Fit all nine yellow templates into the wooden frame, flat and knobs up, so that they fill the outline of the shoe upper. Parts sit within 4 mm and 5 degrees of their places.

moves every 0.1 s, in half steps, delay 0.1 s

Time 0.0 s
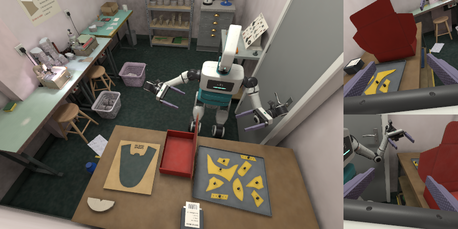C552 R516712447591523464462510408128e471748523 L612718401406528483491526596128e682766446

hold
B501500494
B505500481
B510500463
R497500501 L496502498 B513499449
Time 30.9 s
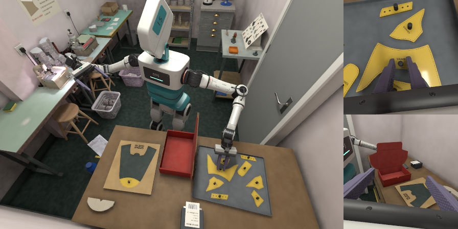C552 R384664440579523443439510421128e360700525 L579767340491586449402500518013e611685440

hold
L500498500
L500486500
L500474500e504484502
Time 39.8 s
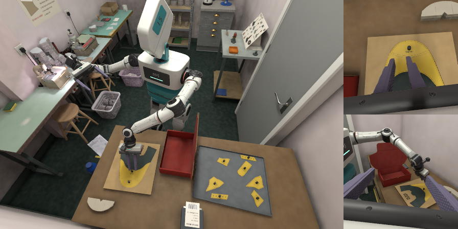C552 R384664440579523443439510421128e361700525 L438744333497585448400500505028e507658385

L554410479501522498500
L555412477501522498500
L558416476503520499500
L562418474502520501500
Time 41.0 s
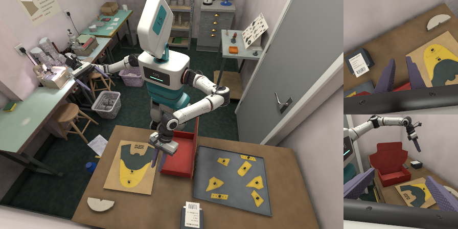C552 R384664440579523443439510421128e361700525 L482692316474586457415500552028e561640388

L597470470500522500500
L600478474501524498500
L601492477501524498500
L602504479499524497500
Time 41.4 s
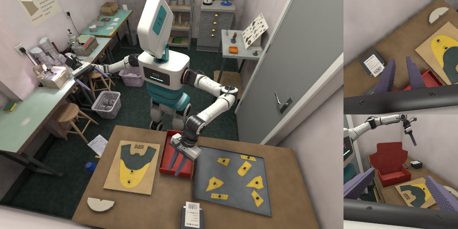C552 R384664440579523443439510421128e360700525 L503685310466586462425500566028e572644392

L602520482498524499500
L600532487500524500500
L592546493500524500500
L586560496501522498500
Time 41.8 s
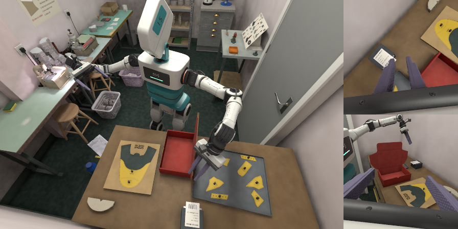C552 R384664440579523443439510421128e360700525 L526689306460586469439500579028e579650394

L580570502499522497500
L571578506498520499500
L564586511500518500500
L556590514500518500500e512524507
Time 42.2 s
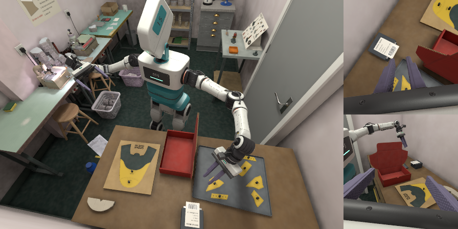C552 R384664440579523443439510421128e360700525 L545706306455586477454500589028e585659396

L549592515500516500500
L545594517500512500500
L541598522500510500500
L536598522499510502500
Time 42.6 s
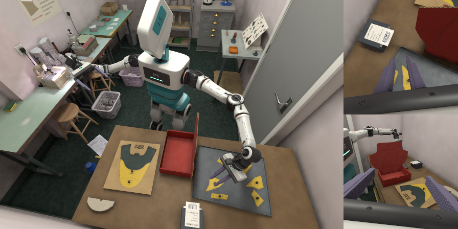C552 R384664440579523443439510421128e360700525 L556727310452586482465500594028e587666397

L532598524499508502500
L530596525498506499500
L526586523498504499500
L523572521500502500500
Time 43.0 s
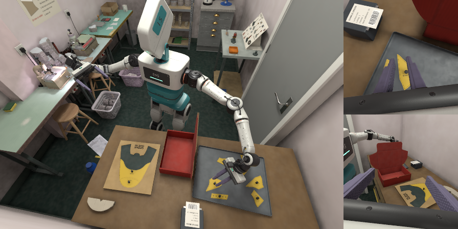C552 R384664440579523443439510421128e360700525 L562746314451585484470500595028e588671398

L516554517
L510536512
L506518506
hold
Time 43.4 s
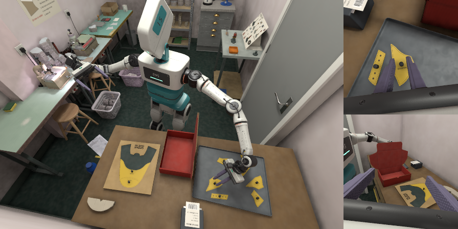C552 R384664440579523443439510421128e360700525 L566759319450585485471500596028e588676399

L500500500
hold
L502502501
L498510499500502500500
L496520498
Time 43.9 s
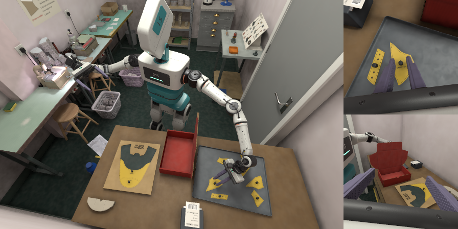C552 R384664440579523443439510421128e360700525 L566760319450585485471500596028e588676399

L495526497
L495526497
L495520497
L495514497
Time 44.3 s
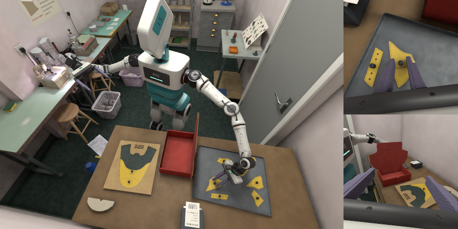C552 R384664440579523443439510421128e360700525 L565765318450585485472500596028e585680396

hold
hold
L500500500500500500472
hold
hold
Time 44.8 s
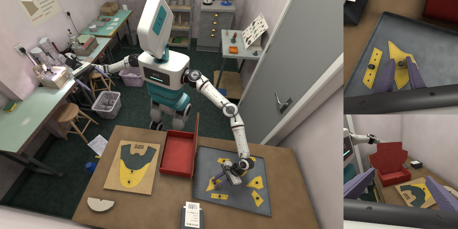C552 R384664440579523443439510421128e360700525 L565766318450585485472500596028e584680396

hold
hold
hold
L500498500
L500486500
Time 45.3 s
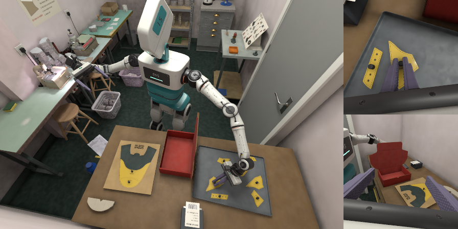C552 R384664440579523443439510421128e360700525 L565766318450585485472500596011e584680396

L500472500
L502464501
L499464502
L500476500
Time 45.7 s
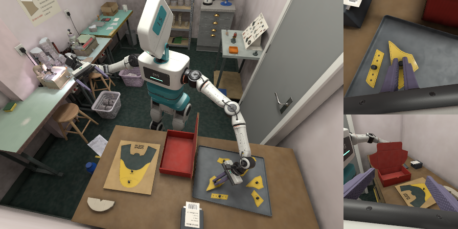C552 R384664440579523443439510421128e360700525 L565760318450585485472500596011e588676398

L500492500
hold
hold
L493474487500494500500e500484496
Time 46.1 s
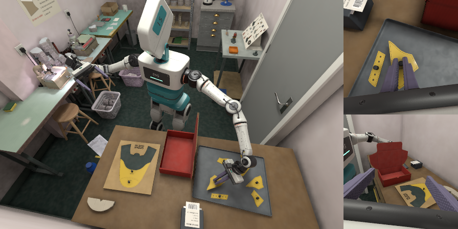C552 R384664440579523443439510421128e360700525 L565758318450585485472500596011e588676398

L486446472500488500500
L480426457500484500500
L475416448500480500500
L471412444500478500500
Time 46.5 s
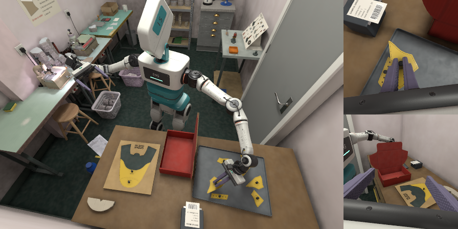C552 R384664440579523443439510421128e360700525 L561746311452585480462500593011e587672397

L467412444500480500500
L461414445500480500500
L457416445500478500500
L449420448500476500500
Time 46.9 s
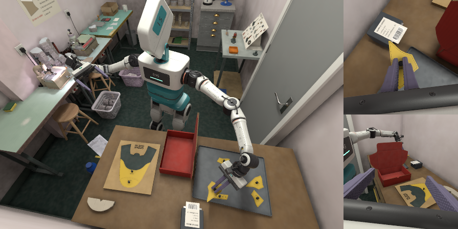C552 R384664440579523443439510421128e360700525 L553726299456586473448500585011e581666392

L442422451500476500500
L438424455498476499500
L429428462498476499500
L420436471500474500500e455456487
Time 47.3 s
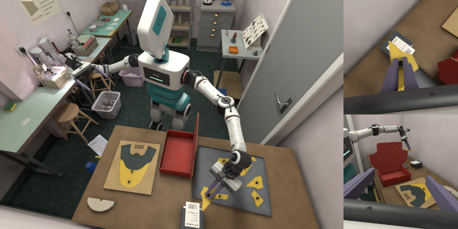C552 R384664440579523443439510421128e360700525 L540709288462586466433500574011e570658387

L414442479500474500500
L405450490500474500500
L402460502500474500500
L400470510500476500500
